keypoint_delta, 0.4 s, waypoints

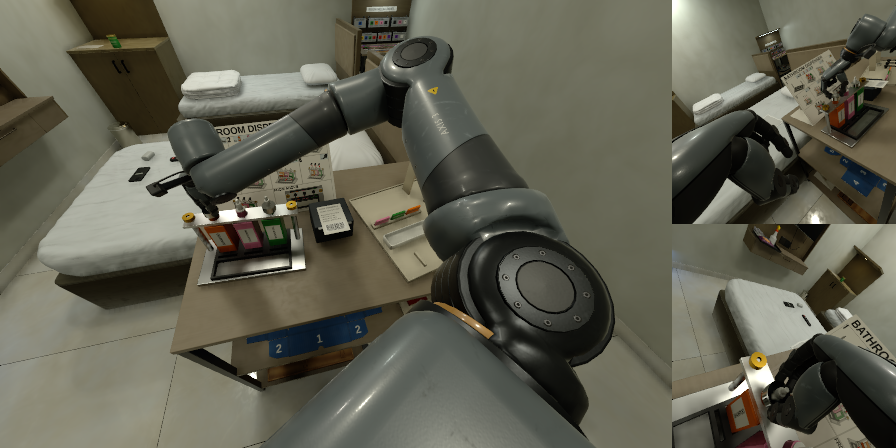R -319 385 406, 0 100 0, -74 -1 68, 25, tips 16 20 123, 25 64 124, 6 61 124, -14 43 56. L -629 260 149, 34 94 6, -15 12 -98, 12, tips 17 -26 124, 25 -67 125, 6 -44 75, -13 -40 66. Base. Head -38 48. Camera 564, 0 74 67, 100 0 0

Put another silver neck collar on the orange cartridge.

R499506498469499502534500499t502521495i499491497m500491496r500500500 L500500500t501500500i500501500m500500500r500500500 B500500500
